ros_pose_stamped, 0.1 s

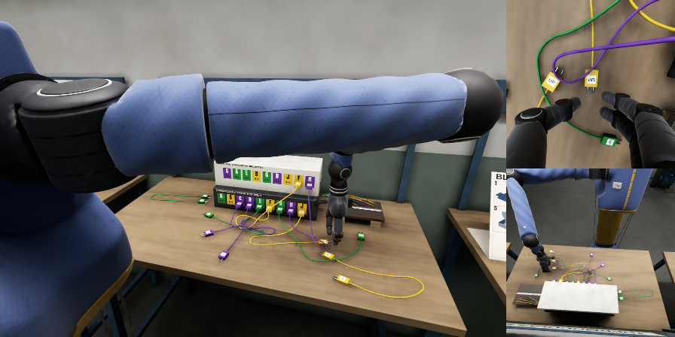R 684 -593 45, 3 -3 -100, 99 17 3, 33, tips 0 -29 177, 15 28 178, -15 27 178. Base. Camera -222 -562 667, 88 27 -38, 29 -96 -2
pose: {position: {x: 0.6840, y: -0.5930, z: 0.0455}, orientation: {x: 0.646, y: 0.763, z: 0.001, w: 0.022}}
gripper: {position: 0.0334}
thumb: {thumb_x: 0.0000, thumb_y: -0.0287, thumb_z: 0.1767}
index: {index_x: 0.0152, index_y: 0.0275, index_z: 0.1784}
middle: {middle_x: -0.0152, middle_y: 0.0270, middle_z: 0.1779}
base: {forward: 0.0000, left: 0.0000, turn_left: 0.000}

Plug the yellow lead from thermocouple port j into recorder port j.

pose: {position: {x: 0.6843, y: -0.5950, z: 0.0302}, orientation: {x: 0.646, y: 0.763, z: 0.001, w: 0.024}}
gripper: {position: 0.0329}
thumb: {thumb_x: 0.0000, thumb_y: -0.0291, thumb_z: 0.1766}
index: {index_x: 0.0152, index_y: 0.0277, index_z: 0.1785}
middle: {middle_x: -0.0152, middle_y: 0.0267, middle_z: 0.1778}
